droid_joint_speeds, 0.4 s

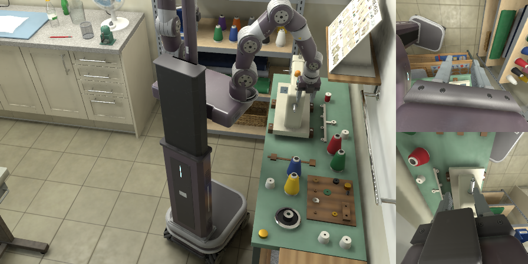R joints 57 5 25 121 16 31 76, 238 -410 292, 11 9 -99, -54 84 2, 50. L joints 15 -17 9 132 0 48 -92, 296 249 425, 14 4 -99, 97 21 14, 44. Torso joints 832. Base. Camera -1203 -873 1418, 59 45 -67, 57 -82 -4

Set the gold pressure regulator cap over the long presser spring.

[0.44, 0.47, 0.18, -0.31, -0.21, -0.39, -0.16, 0.40, 0.00, 0.00, 0.00, 0.00, 0.00, 0.00, 0.00, 0.53, 0.000, 0.000, 0.000, 0.000]
